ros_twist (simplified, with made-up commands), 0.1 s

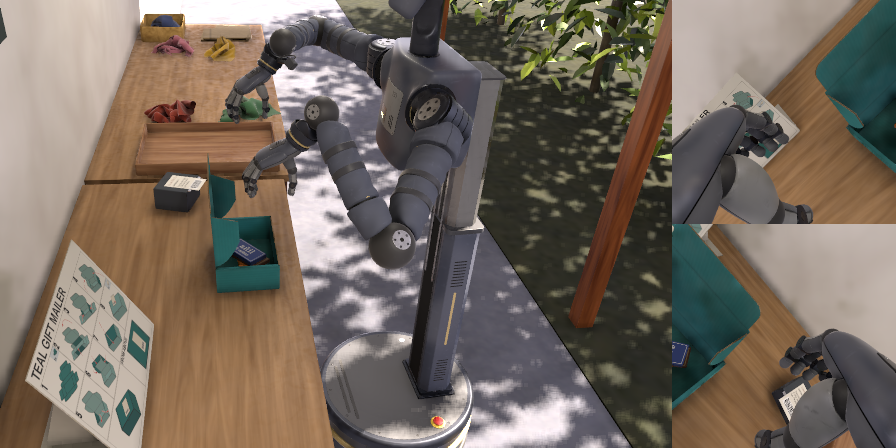R 457 -217 363, 0 0 -100, 97 25 0, 69, tips 15 4 124, 21 88 125, 4 89 125, -12 89 122, -27 91 108. L 451 211 364, 0 0 -100, -97 26 0, 68, tips 15 -5 125, 21 -88 126, 4 -88 126, -13 -89 122, -27 -90 108. Base. Camera 616 1458 1062, -21 -82 -53, -98 22 5

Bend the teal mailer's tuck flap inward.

right_twist: {linear: {x: 0.000, y: 0.000, z: 0.000}, angular: {x: 0.00, y: 0.00, z: 0.00}}
right_gripper: {position: 0.069}
right_thumb: {thumb_x: 0.000, thumb_y: 0.000, thumb_z: 0.000}
right_index: {index_x: 0.000, index_y: 0.000, index_z: 0.000}
right_middle: {middle_x: 0.000, middle_y: 0.000, middle_z: 0.000}
right_ring: {ring_x: 0.000, ring_y: 0.000, ring_z: 0.000}
right_little: {little_x: 0.000, little_y: 0.000, little_z: 0.000}
left_twist: {linear: {x: 0.000, y: 0.000, z: 0.000}, angular: {x: 0.00, y: 0.00, z: 0.00}}
left_gripper: {position: 0.068}
left_thumb: {thumb_x: 0.000, thumb_y: 0.000, thumb_z: 0.000}
left_index: {index_x: 0.000, index_y: 0.000, index_z: 0.000}
left_middle: {middle_x: 0.000, middle_y: 0.000, middle_z: 0.000}
left_ring: {ring_x: 0.000, ring_y: 0.000, ring_z: 0.000}
left_little: {little_x: 0.000, little_y: 0.000, little_z: 0.000}
cmd_vel: {linear: {x: 0.002, y: 0.000}, angular: {z: -0.11}}
